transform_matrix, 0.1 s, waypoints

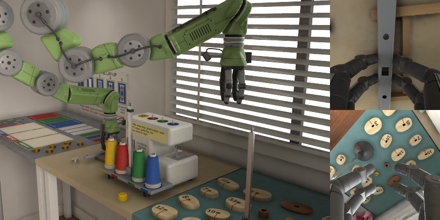R 464 -587 391, 0 0 -100, 66 75 0, 30, tips 19 -23 147, 18 23 146, -18 23 146, -18 -23 146. L 544 146 26, 0 0 -100, -5 -100 0, 15, tips 18 16 145, 18 -16 145, -18 -15 145, -18 16 145. Base. Camera -457 -1275 606, 67 71 -22, 73 -69 1
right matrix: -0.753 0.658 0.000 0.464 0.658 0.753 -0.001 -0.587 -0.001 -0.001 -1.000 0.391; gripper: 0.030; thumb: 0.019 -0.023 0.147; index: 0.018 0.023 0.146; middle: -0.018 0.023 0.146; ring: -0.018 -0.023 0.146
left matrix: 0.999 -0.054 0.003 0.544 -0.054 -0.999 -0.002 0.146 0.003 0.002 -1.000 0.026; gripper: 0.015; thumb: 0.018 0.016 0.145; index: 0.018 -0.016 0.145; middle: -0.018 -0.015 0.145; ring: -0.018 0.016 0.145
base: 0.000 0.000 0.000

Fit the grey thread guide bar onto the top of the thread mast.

right index: 0.018 0.023 0.147; ring: -0.018 -0.024 0.147
left matrix: 0.999 -0.054 0.005 0.545 -0.054 -0.999 -0.002 0.146 0.005 0.002 -1.000 0.034; gripper: 0.000; thumb: 0.018 -0.012 0.130; index: 0.018 0.023 0.121; middle: -0.018 0.024 0.121; ring: -0.018 -0.023 0.121
